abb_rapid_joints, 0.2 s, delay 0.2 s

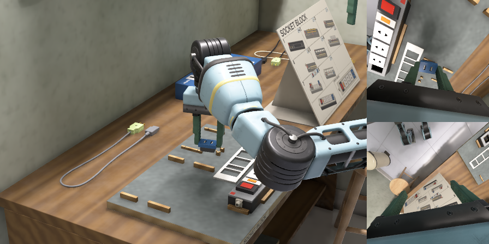R joints 163 -3 -74 65 -60 115 -100, 428 61 324, 0 0 -100, 0 100 0, 110. L joints -39 90 99 100 94 -111 -36, 412 561 108, 1 0 -100, 73 68 1, 41. Torso joints 232. Base. Camera -617 1253 733, 77 -47 -42, -52 -85 0
T_ROB_R: MoveAbsJ [163.5,-3.4,-73.8,65.0,-60.2,115.0,-99.5], vmax, fine, tool0;
T_ROB_R: g_MoveTo 110.0;
T_ROB_L: MoveAbsJ [-39.0,90.3,98.6,99.9,93.7,-111.1,-36.2], vmax, fine, tool0;
T_ROB_L: g_MoveTo 40.8;
Set_torso [231.7];
Set_base [0.0,0.0,0.0];

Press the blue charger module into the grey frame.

T_ROB_R: MoveAbsJ [163.5,-3.4,-73.8,65.0,-60.2,114.9,-99.5], vmax, fine, tool0;
T_ROB_L: MoveAbsJ [-35.4,87.7,97.4,119.8,102.0,-110.9,-25.7], vmax, fine, tool0;
T_ROB_L: g_MoveTo 28.8;
